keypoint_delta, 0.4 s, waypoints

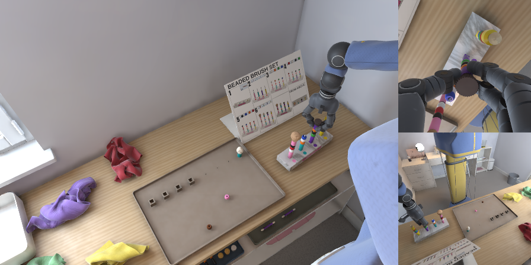R 426 1101 879, -1 100 0, 88 1 -48, 5, tips 0 -15 176, 15 12 176, -15 12 177. Base. Camera 1258, -5 79 61, 100 6 0

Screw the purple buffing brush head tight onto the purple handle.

R502499501515500507484500492t500525487i500485493m500482492 B500500500
